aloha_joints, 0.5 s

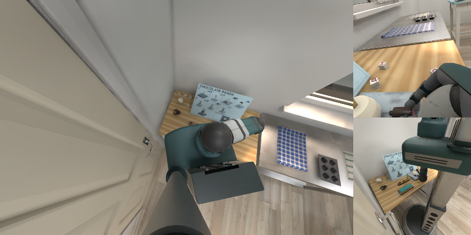R joints 80 115 119 -110 68, 136 -213 39, 65 -43 -63, -61 -79 -9, 4, tips 15 33 125, 16 61 125, 7 43 68. Torso joints 961. Base. Camera -5 163 1027, 36 -6 -93, -17 -98 0
[1.389, 2.001, 2.079, -1.918, 1.190, 0.04, 0.015, 0.033, 0.125, 0.016, 0.061, 0.125, 0.007, 0.043, 0.068, 0.961, 0.000, 0.000, 0.000]

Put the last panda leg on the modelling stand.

[1.353, 1.989, 2.065, -1.904, 1.193, 0.00, 0.015, 0.041, 0.122, 0.017, 0.054, 0.123, 0.007, 0.045, 0.063, 0.961, 0.000, 0.000, 0.000]
